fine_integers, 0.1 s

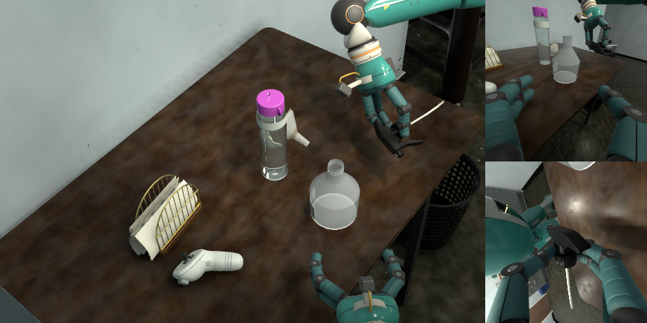R 262 -407 94, -32 57 -76, 41 -64 -65, 23, tips 0 -24 145, 12 13 146, -12 21 146. L 384 -129 84, 4 -98 -21, -100 -4 1, 100, tips 0 59 145, 12 -58 146, -12 -58 146. Camera 512 430 963, 4 -67 -74, -100 3 -8
26247,-40650,9386,-23474,-6668,2174,2350,0,-2358,14501,1151,1284,14616,-1152,2120,14597,38429,-12879,8352,14022,-13315,11244,9979,0,5871,14541,1152,-5825,14622,-1151,-5811,14629

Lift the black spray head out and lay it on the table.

25579,-41231,5072,-24032,-6074,3365,857,0,-1006,14013,1152,269,14206,-1151,1021,14295,38434,-12879,8362,14050,-13320,11253,10036,0,5861,14546,1151,-5899,14601,-1152,-5840,14614
